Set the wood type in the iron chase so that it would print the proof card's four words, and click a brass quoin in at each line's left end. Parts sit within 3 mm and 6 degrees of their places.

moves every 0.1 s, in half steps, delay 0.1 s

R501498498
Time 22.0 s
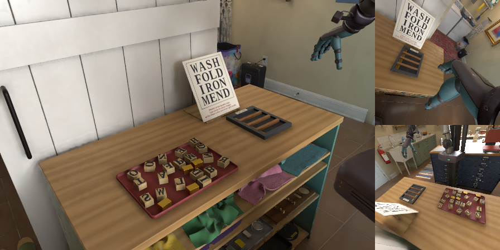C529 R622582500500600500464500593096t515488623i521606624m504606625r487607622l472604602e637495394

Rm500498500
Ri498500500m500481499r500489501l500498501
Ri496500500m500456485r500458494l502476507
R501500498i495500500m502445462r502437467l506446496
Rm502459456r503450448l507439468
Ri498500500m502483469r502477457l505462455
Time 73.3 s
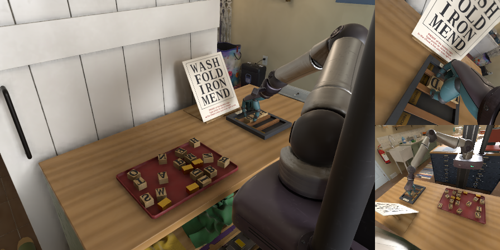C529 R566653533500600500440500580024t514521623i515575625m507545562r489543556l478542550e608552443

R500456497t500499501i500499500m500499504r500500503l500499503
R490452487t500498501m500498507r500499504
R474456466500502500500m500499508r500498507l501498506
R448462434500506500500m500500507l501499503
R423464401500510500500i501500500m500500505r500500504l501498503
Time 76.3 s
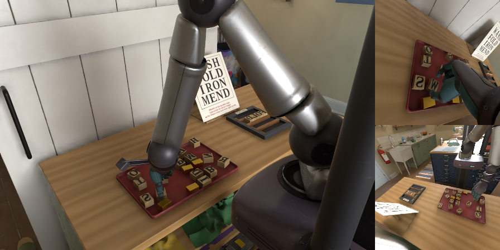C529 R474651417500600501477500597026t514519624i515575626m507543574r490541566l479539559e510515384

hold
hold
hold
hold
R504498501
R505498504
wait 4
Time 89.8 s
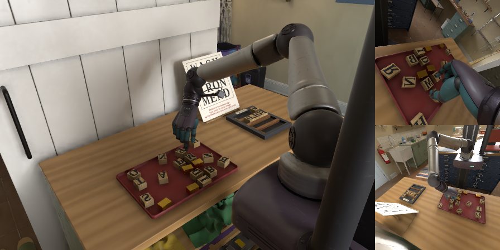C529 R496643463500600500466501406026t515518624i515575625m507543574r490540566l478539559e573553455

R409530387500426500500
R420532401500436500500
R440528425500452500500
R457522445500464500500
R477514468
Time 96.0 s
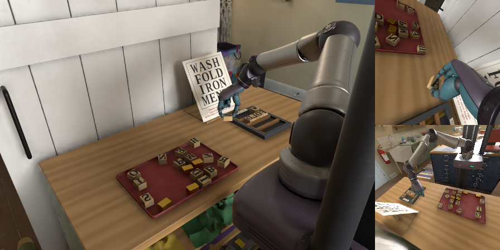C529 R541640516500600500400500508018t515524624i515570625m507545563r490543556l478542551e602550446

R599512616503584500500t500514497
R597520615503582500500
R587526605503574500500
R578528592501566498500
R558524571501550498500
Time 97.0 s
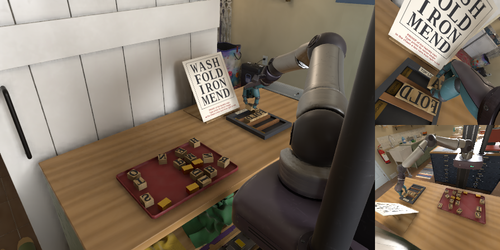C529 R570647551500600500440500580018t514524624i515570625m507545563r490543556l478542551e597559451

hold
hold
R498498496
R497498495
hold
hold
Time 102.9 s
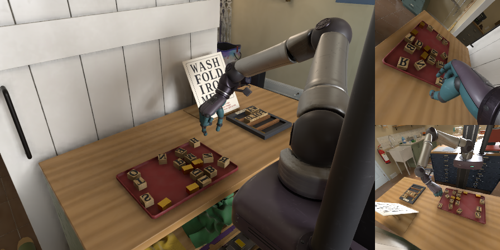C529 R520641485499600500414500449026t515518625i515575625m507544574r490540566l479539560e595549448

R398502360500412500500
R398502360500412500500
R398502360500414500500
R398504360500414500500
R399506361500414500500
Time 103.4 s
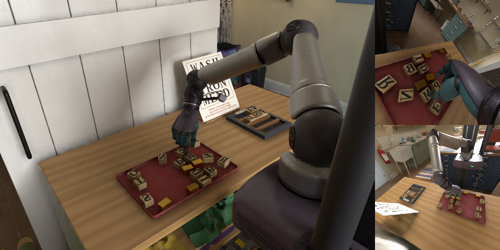C529 R496642454500600499467499406026t515518625i515575625m507544574r490540566l479539560e575550454

R399510361500412500500e345532500
R401518362500414500500
R407528370500420500500
R417532383500428500500
R433532404500442500500
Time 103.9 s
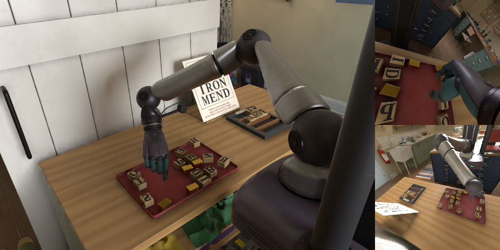C529 R477645429500600500521500402026t515518625i515575625m507544574r490540566l479539560e544556453

R450526428500456500500
R468518453499470502500
hold
hold
hold
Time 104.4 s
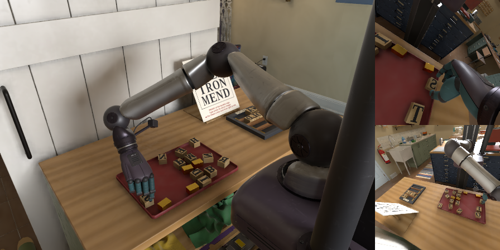C529 R465650412501600499554499416026t515518625i515575625m507544574r490540566l479539560e525562447

R501498498
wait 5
R504498501
R506498502
hold
hold
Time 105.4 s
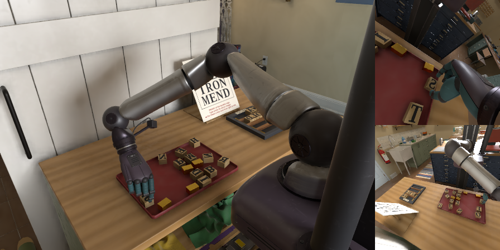C529 R465650412500600499556499417026t515518625i515575625m507544574r490540566l479539560e525562447

hold
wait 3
R503508500
R504516498503500500500
R504522498
R503522500t500506500i500495500
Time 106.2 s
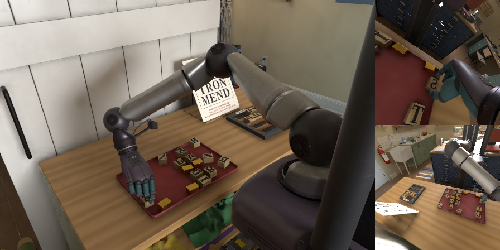C529 R465652412500600500555500417026t515518625i515575625m507544574r490540566l479539560e524562447

R503516500
R503510500i500495500
Ri500495500
Rt501505499i501495499l500500499
Rt501511498i501491498m500500497r500500497l500500498
Rt501515496i502487496l501500497
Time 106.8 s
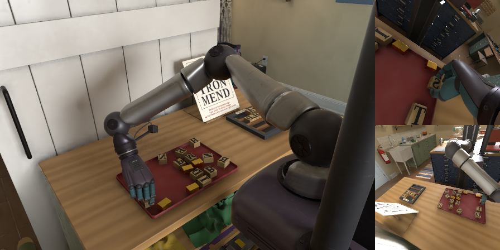C529 R465655412501600500556500417020t515522625i515571626m507544574r490540566l479539560e524564447

R503488500i502487497m500500497r500500497
R503476500t501515497i502486497m500500497r500500497l501500497
R501454498m500500497r500500497
R503444500m500500497r500500497l500500498
R503452500m500500497r500500497l500500498e510482500
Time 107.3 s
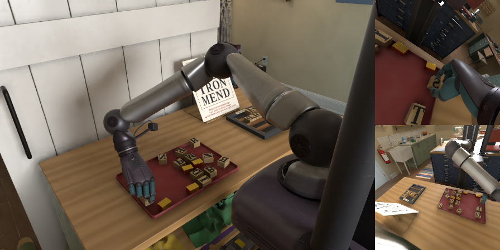C529 R465652412500600500555500417017t515524624i515570625m507544569r490540561l480539555e524562447

R503472500e507492501
Rm500500497r500501497l500501498
hold
Rm500500497
hold
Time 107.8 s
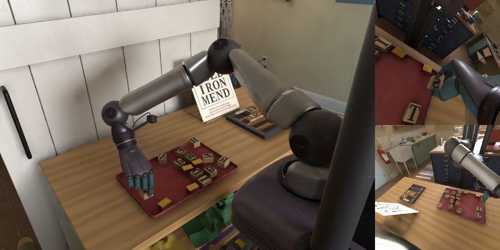C529 R465646412500600500556500417017t515525624i515570625m507544565r490541557l479540552e526559447

R511494512500508500500m500501498r499501499l500501499
R527486533500522500500
R551474564499542502500
R572466595499562502500t502514496r500502499l500501499
R589464616499576502500
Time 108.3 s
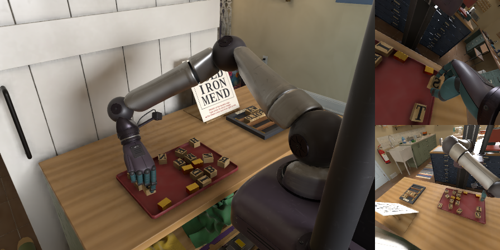C529 R468644416500600500547500412018t515525624i515570625m507545562r490542556l478541551e531557449

R595472627500584500500e662466526
R598480629500586500500
R598490629500588500500
R598496629500588500500
R598498629500588500500
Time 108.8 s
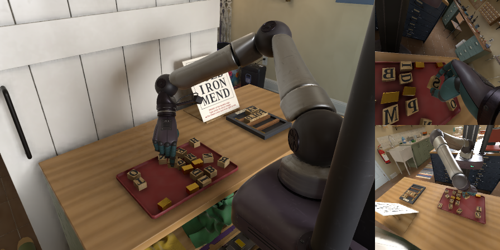C529 R486639441500600500491500400018t515525624i515570625m507545562r490543556l478542550e563550454

R597498631500586500500
R597498631500586500500
R598500629500586500500
R598500629500588500500
R598500629500588500500e581500470
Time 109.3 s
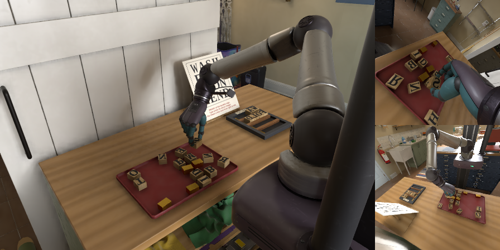C529 R506639468500600499435500424018t515525624i515570625m507545562r490543556l478542550e587547450

R597498631502586501500e571504473
R597498628502586501500
R597498628503586500500
R597500628501588498500
R596498630501588498500
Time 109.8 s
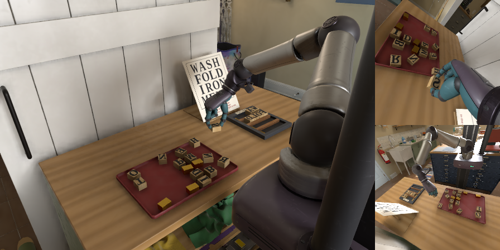C529 R526639495499600499403499476018t515525624i515570625m507545562r490543556l478542550e601547445

R596500630500586500500
R598500629502586501500
R597508628503586500500
R596516630503588500500
R589524622503584500500
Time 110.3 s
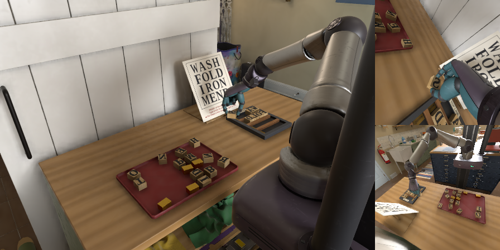C529 R546640522499600499407500537018t515525624i515570625m507545562r490543556l478542550e604547443

R581528610503574500500
R564526589501560498500
R548522565501546498500
R528516541501530498500
R514508521
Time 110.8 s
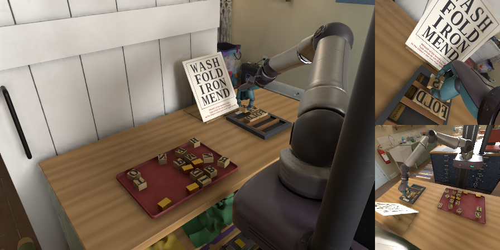C529 R562645544499600499436500577018t515525624i515570625m507545562r490543556l478542550e598552448

hold
R500500500501502498500
hold
hold
hold
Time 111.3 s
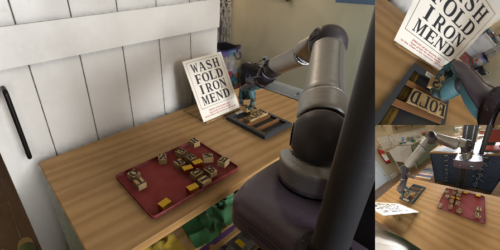C529 R564647547500600500442500581018t515525624i515570625m507545562r490543556l478542550e596553449

hold
hold
R497498495
hold
hold
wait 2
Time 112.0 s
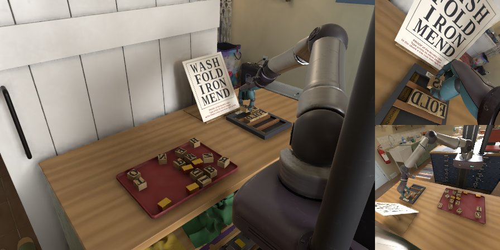C529 R563647546500600500442500581018t515525624i515570625m507545562r490543556l478542550e596553449

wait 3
R500504497495498496500
R497510497488496493500
R496518499486498491500
R496520499489498491500t500513497i501485496
R498518499492500494500
R501512498
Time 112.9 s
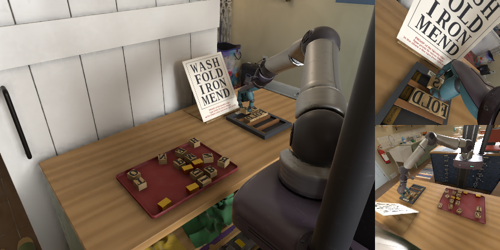C529 R563649546504600494441507580018t515525624i515570625m507545562r490543556l478542550e592555452

R499508502
R496504502502500501500
R497502500509500505500
R501502496515500510500
R504506493517500511500
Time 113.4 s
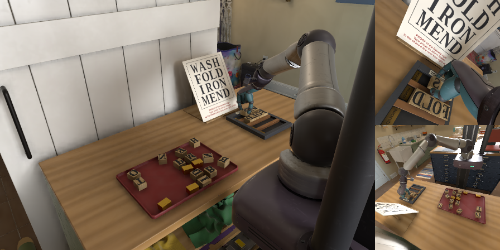C529 R563651547505600492441509580018t515524624i514570625m507545562r490543556l478542550e591557453

R506508492
R508508496506500505500
R509504502t501511498i502489498
Rt500504499i500496499
Rt500499500i500501500
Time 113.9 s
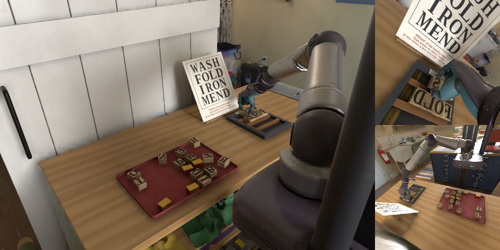C529 R564653547499600500440499580018t515524624i514570625m507545562r490543556l478542550e597558451

Rt500497500i500503500
hold
hold
Rt499498500
Rt499497500
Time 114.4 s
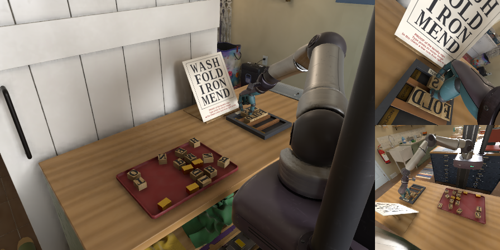C529 R564653547499600501441499580021t515522624i515573625m507545562r490543556l478542550e597558451

hold
Rt499496500
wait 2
R501490496t499495501
R501478496t498495501
R503464497
R501450496500502500500
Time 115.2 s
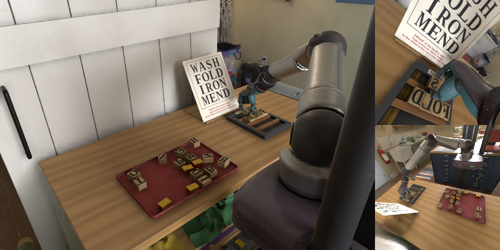C529 R564652547499600500440499580023t514521624i515573625m507545562r490543556l478542550e597557450

R492434491502516501500t500499500m500499503r500499502l500499501
R481420482500532500500t501502500m500499506r500496504l501498505
R467394471500554500500i500501500m500500507r500499505l500499504
R459370462498570499500t501500500i500503500m499500506r500499503l501498504
R457352457500582500500m499500506r500501504l500499504
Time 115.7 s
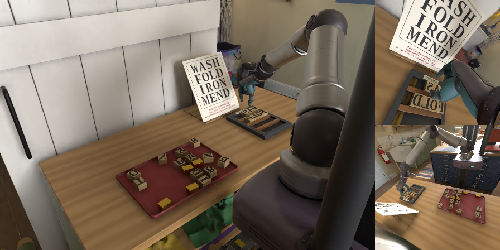C529 R562639545499600500453499588024t514519625i515573625m507544568r490540560l478540554e592543447

R457344455501588498500l501499504
R459338456501590498500m500500502r500501503l500501503
R456338456501590498500m500500501r500500502l501500502
R451342452501590498500l500500501
R445356447501590498500r500499501e361474415
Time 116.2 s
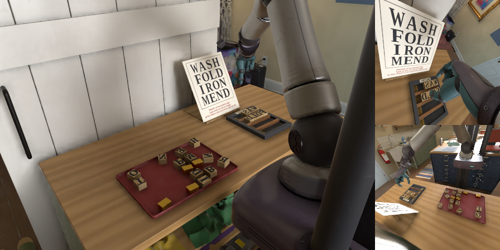C529 R553610536500600500510500599027t515518625i515576625m506544573r490542564l479539559e555516430

R432378437501590498500r500499501
R421404426501590498500
R409440413500590497500
R399470405500590497500
R398504404497590497500
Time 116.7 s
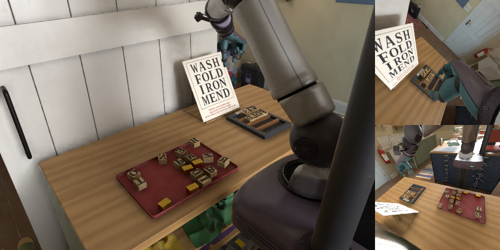C529 R539586524499600501567500574026t515518625i515576625m506544574r490540566l478539560e530513414

R401532409497590497500
R414568419497590497500
R426600429498590499500
R440626441497590500500
R446644449497588500500
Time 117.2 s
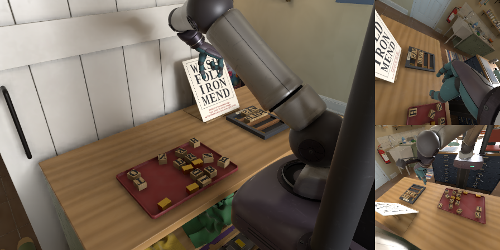C529 R520594506500600502598500520026t515518625i515576625m506544574r490540566l478539560e513524412

R453652454497588500500
R457658455497588500500
R459660456497588500500
R460658457496588502500
R462648461496580502500
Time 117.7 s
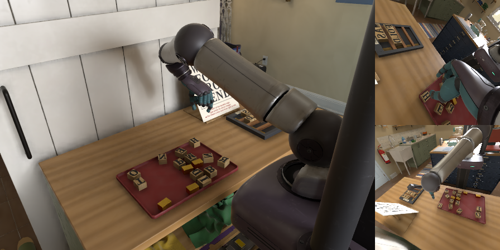C529 R509626496501600501588500453026t515518625i515576625m506544574r490540566l478539560e505545423

R469628465497572503500
R476600473499556502500
R482572478499540502500
R490544487499524502500
hold
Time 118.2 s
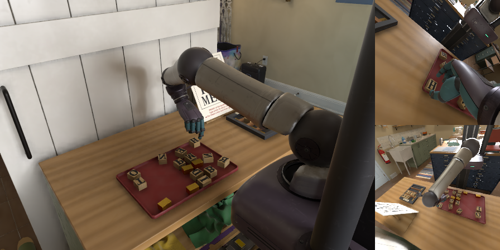C529 R503649490501600500561500421026t515518625i515576625m506544574r490540566l478539560e505561433

hold
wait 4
R504500498
R506500499
hold
hold
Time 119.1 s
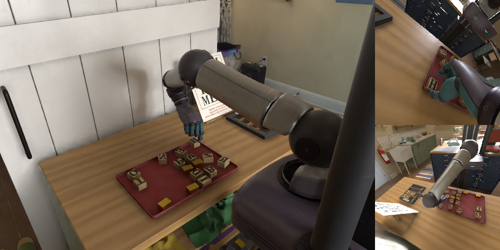C529 R503651490500600500558500419026t515518625i515576625m506544574r490540566l478539560e506563434

hold
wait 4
R500508500
R498516499500498500500
R498522499
R498522499t500506500i500495500
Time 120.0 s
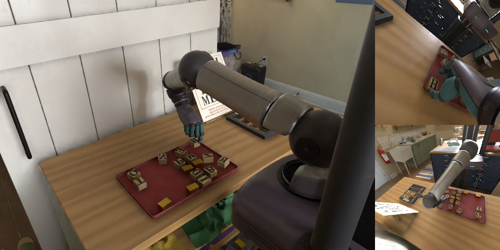C529 R503652490500600500558500419026t515518625i515576625m506544574r490540566l478539560e506564434

R501516498
R501510498
Rt500505500i500495500
Rt500502500i500498500
Rt501507498i501493499m500500499r500500499l501500499
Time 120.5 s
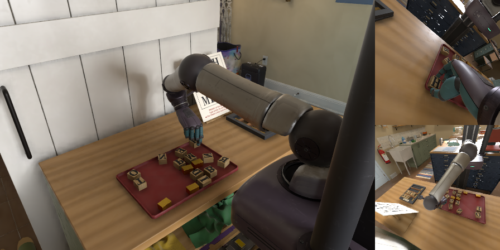C529 R503655490500600500559500419019t515523625i515572625m506544574r490540566l478539560e506566434

R503498500t501512497i502488497m500500497r500500497l501500497
R503488500t501514496i502486496
R503476500t501514497i502485497m500500497r500500497l501500497
R503456500i501486497m500500497r500500497l501500497
R501442498m500500497
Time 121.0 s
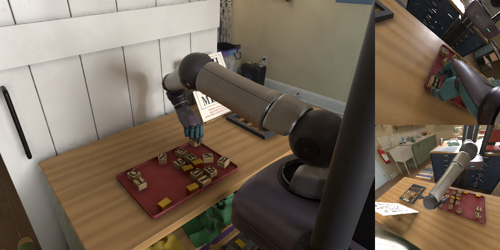C529 R503654490500600500559500419017t515525624i516571625m506544571r490540563l479539557e506565434

R501452498m500500497r500500497l500500498
Rm500500497l500500498
Rm500500497r500501497
R503496500
Rm500501497l500501499
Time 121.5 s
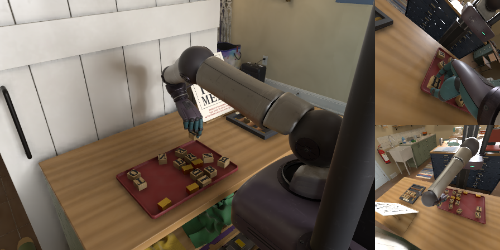C529 R502646490500600500559500419017t515525624i515571625m506544566r491540559l479539553e506560433

hold
Rr499501499l500501499
R503498500500498500500
R512494507500484500500
R522490518500468500500r500501499l500501499
